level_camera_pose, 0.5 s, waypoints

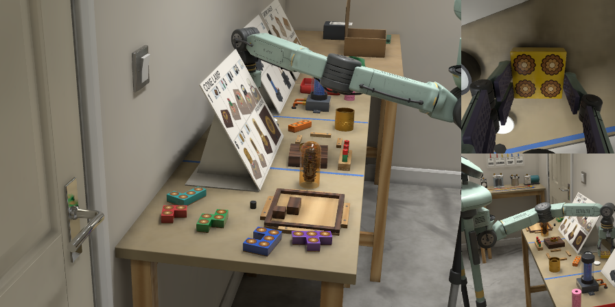R 49 645 2053, 0 100 0, -86 0 51, 54. Base. Camera 680, 0 35 94, 100 0 0
R512661763500600500414500551054 B500500500

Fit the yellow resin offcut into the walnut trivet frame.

R528624753500600500414500551045
